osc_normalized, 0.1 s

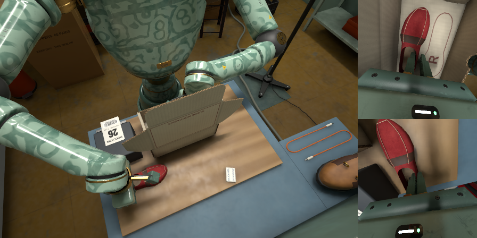R 523 -248 45, 0 -1 -100, 100 -10 0, 3. L 391 -14 49, 10 -22 -97, -99 4 -11, 14. Base. Camera 667 -138 635, -46 16 -87, 38 93 -2

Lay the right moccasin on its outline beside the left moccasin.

[-0.002, -0.004, 0.017, 0.000, 0.000, 0.000, 1.00, -0.002, 0.003, 0.017, 0.000, 0.000, 0.000, 0.66, 0.000, 0.000, 0.000]
